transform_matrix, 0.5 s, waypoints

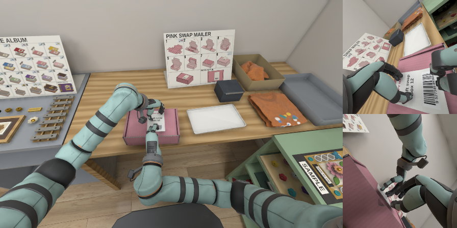R 431 2 881, 76 -23 -61, 63 1 78, 16, tips 13 25 105, 18 53 106, 4 54 105. L 530 -6 865, 2 -3 -100, -59 81 -3, 42, tips 13 -12 104, 18 -66 105, 4 -67 105. Base. Head -8 43. Camera 144 -11 1349, 62 -10 -78, -14 -99 2
right matrix: 0.175 0.628 0.758 0.431 0.973 0.005 -0.229 0.002 -0.148 0.778 -0.611 0.881; gripper: 0.016; thumb: 0.013 0.025 0.105; index: 0.018 0.053 0.106; middle: 0.004 0.054 0.105
left matrix: -0.807 -0.591 0.023 0.530 -0.591 0.806 -0.025 -0.006 -0.004 -0.034 -0.999 0.865; gripper: 0.042; thumb: 0.013 -0.012 0.104; index: 0.018 -0.066 0.105; middle: 0.004 -0.067 0.105
base: 0.000 0.000 0.000
head: -0.140 0.753

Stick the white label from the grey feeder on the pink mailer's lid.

right matrix: 0.178 0.629 0.757 0.379 0.973 0.004 -0.232 -0.041 -0.149 0.777 -0.611 0.901; gripper: 0.017; thumb: 0.013 0.024 0.105; index: 0.018 0.053 0.105; middle: 0.004 0.054 0.106
left matrix: -0.806 -0.592 0.019 0.530 -0.592 0.805 -0.022 -0.006 -0.003 -0.029 -1.000 0.857; thumb: 0.014 -0.013 0.105; index: 0.017 -0.066 0.105; middle: 0.003 -0.067 0.106
